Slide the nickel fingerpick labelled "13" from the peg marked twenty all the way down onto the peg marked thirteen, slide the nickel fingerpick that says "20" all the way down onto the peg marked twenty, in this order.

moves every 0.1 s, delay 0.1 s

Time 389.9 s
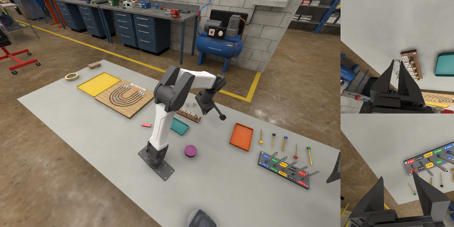C547 R650636281500600500426500568075 L552650388503594535409517462017

L478497508483492489500
L478497508483493489500
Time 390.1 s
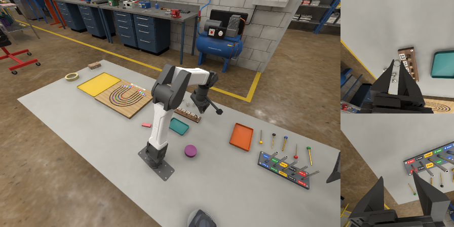C547 R650636281500600500426500568075 L548649389508596525413519455017

L478498508483493489500
L478498508483492489500
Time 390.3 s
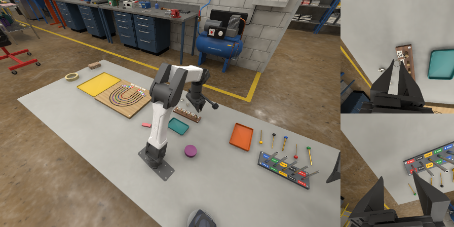C547 R650636281500600500426500568075 L544649391514598515417520449017

L478498507483492489500
L479498507483492489500
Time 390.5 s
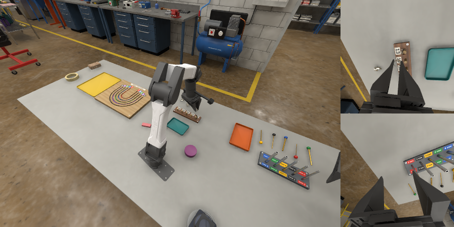C547 R650636281500600500426500568075 L539649393520598506421520442017

L479498507483492489500
L479499507483492489500
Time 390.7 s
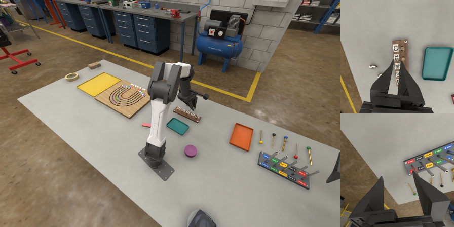C547 R650636281500600500426500568075 L535649394527596496425519436017

L478499507483492488500
L478500508483492488500
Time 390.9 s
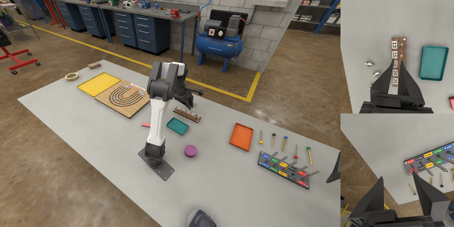C547 R650636281500600500426500568075 L531648396534593488430516430017

L479501509483492488500
L479502509483492488500
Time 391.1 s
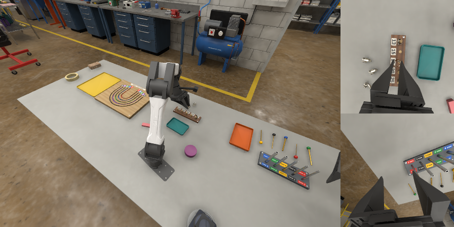C547 R650636281500600500426500568075 L527649397541589480435513425017

L481504507485493490500
L484507506487494491500
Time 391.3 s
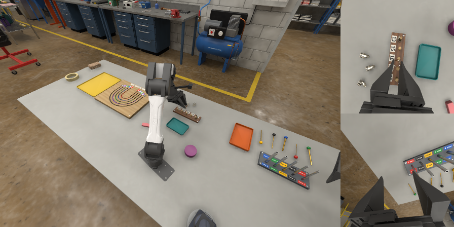C547 R650636281500600500426500568075 L523649399549583473440510421017

L489512504491496493500
L494514503
